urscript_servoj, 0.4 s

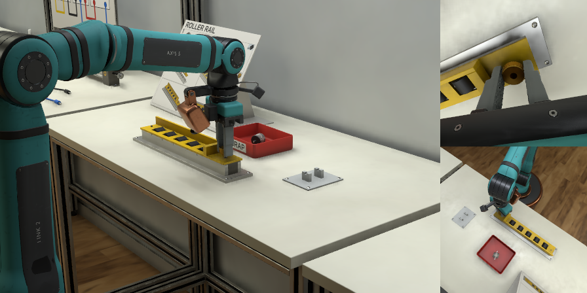R joints 17 -3 105 0 78 -156, 599 -168 63, 0 0 -100, -66 -75 0, 27. Camera -916 -833 602, 87 39 -31, 40 -92 -3
servoj([0.3020, -0.0507, 1.8259, 0.0006, 1.3625, -2.7189])
rq_move(193)

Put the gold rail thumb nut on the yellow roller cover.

servoj([0.3011, -0.0486, 1.8333, 0.0003, 1.3542, -2.0034])
rq_move(255)
